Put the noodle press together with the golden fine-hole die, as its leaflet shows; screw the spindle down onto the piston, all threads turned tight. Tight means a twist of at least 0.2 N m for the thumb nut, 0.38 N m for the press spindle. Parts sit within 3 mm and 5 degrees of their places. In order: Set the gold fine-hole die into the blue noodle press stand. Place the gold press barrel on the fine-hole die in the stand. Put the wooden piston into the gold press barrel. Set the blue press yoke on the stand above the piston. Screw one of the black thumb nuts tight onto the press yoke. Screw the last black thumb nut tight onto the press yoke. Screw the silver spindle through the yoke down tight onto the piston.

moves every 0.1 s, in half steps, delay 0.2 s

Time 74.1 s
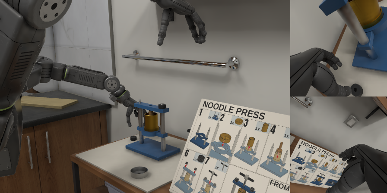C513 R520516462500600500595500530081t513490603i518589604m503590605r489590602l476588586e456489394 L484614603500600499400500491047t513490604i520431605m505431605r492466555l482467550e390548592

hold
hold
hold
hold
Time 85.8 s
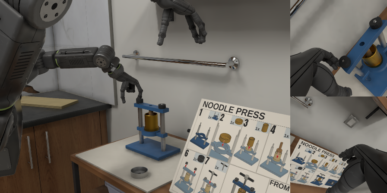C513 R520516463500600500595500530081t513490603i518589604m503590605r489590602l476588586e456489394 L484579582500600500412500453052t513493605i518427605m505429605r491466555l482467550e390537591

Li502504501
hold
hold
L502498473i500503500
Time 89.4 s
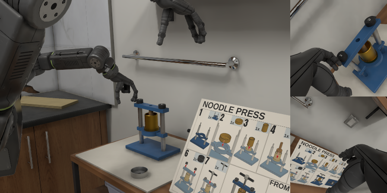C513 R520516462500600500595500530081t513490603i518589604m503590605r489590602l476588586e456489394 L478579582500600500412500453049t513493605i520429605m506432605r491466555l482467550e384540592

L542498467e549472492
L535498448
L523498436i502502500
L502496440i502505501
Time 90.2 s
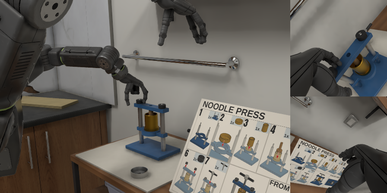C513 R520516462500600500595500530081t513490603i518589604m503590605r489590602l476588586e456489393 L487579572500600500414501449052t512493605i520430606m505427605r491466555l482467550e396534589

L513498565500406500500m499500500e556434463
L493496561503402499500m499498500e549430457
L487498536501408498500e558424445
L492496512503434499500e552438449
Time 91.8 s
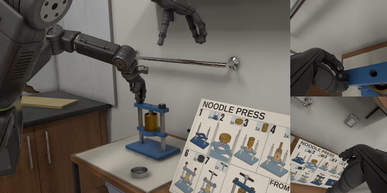C513 R520516462500600500595500530081t513490603i518589604m503590605r489590602l476588586e456489394 L491579581500600500461500408022t513479605i520444606m505444606r491466555l482467550e411517579

L498498499500600500500t501483494i499511497m500511496r500500498l501500498
L497498501501600498500t502473488i498517494m500517493
L498498499501598498500t502470487i498517494m500517493r500500497
L496498499501598498500t502469486i497516494l501500498
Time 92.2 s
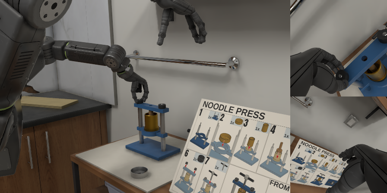C513 R520516462500600500595500530081t513490603i518589604m503590605r489590602l476588586e456489394 L491579581499600500413499450019t514477604i520446605m505445605r491466554l482467549e397530588

L498498499500598500500r500500498
L498498499498600499500t501471487i497515495r500500498l500500498
L498498499498600499500t501473488i497515495r500500498l500500498
L500498500499600497500t500475490i497514496m498515494r500500498
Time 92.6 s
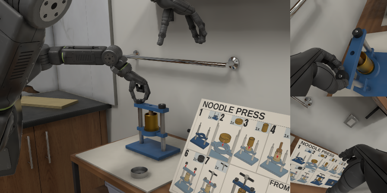C513 R520516462500600500595500530081t513490603i518589604m503590605r489590602l476588586e456489394 L490579581499600500400499507018t514476604i521446605m506445605r492466552l483467547e393535590

L500498500499600497500t499477491i497513496m498513495r500500498l500500498
L501498498500600500500t498478492i498512496m499512495r500499498e563502487
L501498498500594500500t497480493m501511496r500499498l500499499
L501498498500586500500t497482494i498511496m501510496l500499499
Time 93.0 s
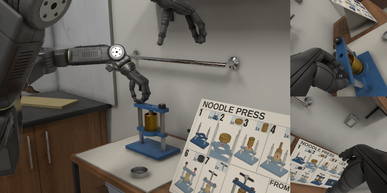C513 R520516462500600500595500530081t513490603i518589604m503590605r489590602l476588586e456489394 L490579581500600500417500555018t516476604i520446606m504445605r492466549l482467545e397538590

L501498498498572499500t496482494i498510497r500499499e568496478
L499500496497558501500t496483494i498509497m500509496l500499499e564470472
L500500494499548502500t496482494i498510497r500499499e566430458
L501498498501534503500t497480493i498511496m499510496e554424454
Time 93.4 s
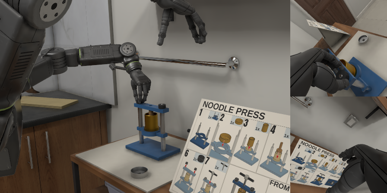C513 R520516462500600500595500530081t513490603i518589604m503590605r489590602l476588586e456489394 L490579581501600499456501590019t515477604i520446605m505445605r492465548l482466543e411537586

L500494500t498474491i498511497m499511496
L500496500502506501500t498472489i498512496m499512495
L500496500t498472489i498513495
Lt498474489
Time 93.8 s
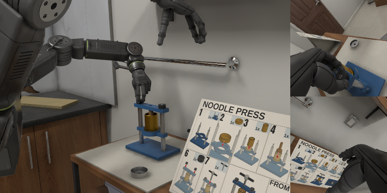C513 R520516462500600500595500530081t513490603i518589604m503590605r489590602l476588586e456489394 L490579581500600500469500595019t514477604i520447605m504446605r492464547l482465543e416528581

Lt498476491i498513496
L501496498502496501500t498488497i499506498m501506498
L501494496500490500500t500501500i499500500m500501500
L501494498500486500500t500501500i500499500m500499500
L501496498499482502500t499501500i500499500m499498500
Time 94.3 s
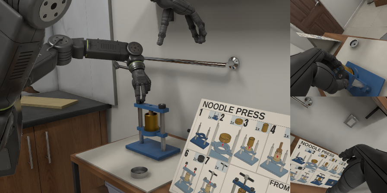C513 R520516462500600500595500530081t513490603i518589604m503590605r489590602l476588586e456489394 L490579581501600500469500595019t515477604i520446606m504445606r492464547l482465543e416527581

L499496497501464503500t499501500i500498500e468506515
L499498497501434503500t499502500i500497500m500497500e438516529
L497498497500410500500t498509500i499491500m501492500r500502502l500502502e414528538
L497496497501396498500t498509500i500490500m501491500r500501505l500502505e411530535
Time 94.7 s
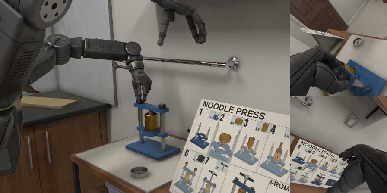C513 R520516462500600500595500530081t513490603i518589604m503590605r489590602l476588586e456489394 L491579581500600500455500589024t515480605i520443606m504443606r492464547l482465543e410528584

L497494497499394497500t499506500e423528526
L499494496499392497500t499502500r500500503l501500502e440526518
L501496496499392497500r500500502l501500501e458522512
L501496496501392498500l500500501e477516507
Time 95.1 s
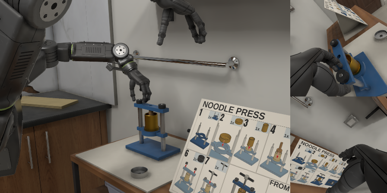C513 R520516462500600500595500530081t513490603i518589604m503590605r489590602l476588586e456489394 L490579582499600501416499555041t513488605i520434606m505434606r492466551l482467547e399531588

L501498498501392498500i500501500m501500500r500500502l500500502
L500496500501392498500
L500496500501390498500r500500502
L500496500501390498500l500500501
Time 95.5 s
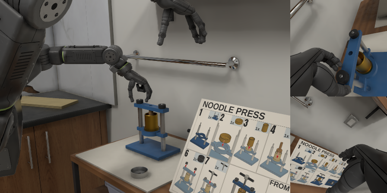C513 R520516462500600500595500530081t513490603i518589604m503590605r489590602l476588586e456489394 L490579581499600500401499486042t513488605i520433606m505434606r492466554l482467549e394533590

L499500497502390501500e563454474
L499502497502392501500e574446465
L498502499502414501500
L498500499502448501500e543468476
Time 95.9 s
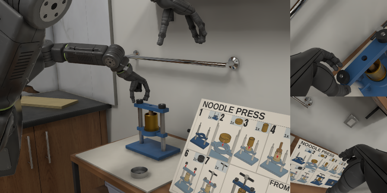C513 R520516462500600500595500530081t513490603i518589604m503590605r489590602l476588586e456489394 L491579581500600499424500435042t513488605i520434606m506434606r492466555l482467550e399529588

hold
hold
hold
L498498499
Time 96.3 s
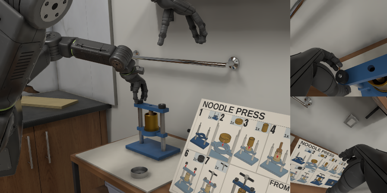C513 R520516462500600500595500530081t513490603i518589604m503590605r489590602l476588586e456489394 L491579581500600500454500411042t513488605i520434606m506434606r492466555l482467550e407523583

hold
Lt500496500i500505500m500504500
L498498499t500491500i500510500m500510500
L498498499500504500500t500488500i500513500m500513500
L498498499500512500500t500489499i500507499m500506499
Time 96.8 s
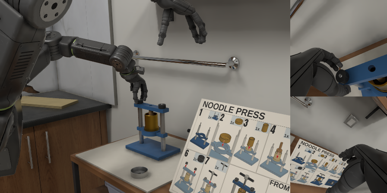C513 R520516462500600500595500530081t513490603i518589604m503590605r489590602l476588586e456489394 L491579581500600500454500411034t513485605i520438606m506438606r492466555l482467550e407523583

L498498499500524500500t500495499i500505499m500503499
L498498499500550500500t500494498i499506498m500505498
L499498497500574500500t501482494i498512497m499511496r500500498l501500498
L499498497501592498500t501477492i498513496m499513495
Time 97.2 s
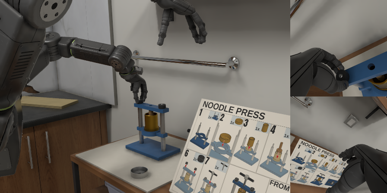C513 R520516462500600500595500530081t513490603i518589604m503590605r489590602l476588586e456489394 L491579581500600500443500418022t513479605i520445605m506444605r492466555l482467550e405524585

L498498499501598498500r500500498
L496498499501600498500t500475491i498514495m500512495r500500498l501500498
L498498499500598500500t498473489i497515495m500513495r500500498
L499496497498594499500t497471487i497517494m500514494r500500498l500500498
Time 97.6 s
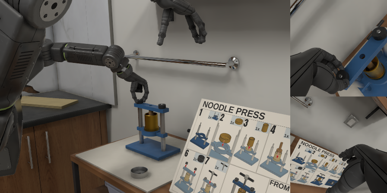C513 R520516462500600500595500530081t513490603i518589604m503590605r489590602l476588586e456489394 L491579581500600500408500461018t517477604i520446605m505446605r492466553l483467548e395531589

L499496497498588499500t495472488i497516494m500513494r500500498l500500498
L499496497499580497500t493474489r500500498
L499496497501572498500t490476490i498516494m501511495r500500498l500500498
L497496495501556498500t488477491i499515495m501509496r500500498
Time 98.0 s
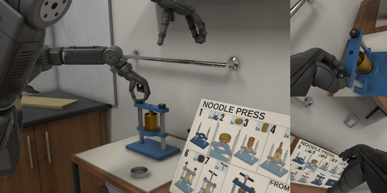C513 R520516462500600500595500530081t513490603i518589604m503590605r489590602l476588586e456489394 L491579582499600500400500507017t521476604i519446606m504447605r492466551l483467545e393535590

L498496493501542498500t487479492m501508496r499499498l500499499
L498496493500530500500t486480492i499514495m501507497l500499499
L497496495500490500500
Lm501506497r500499499l500499499
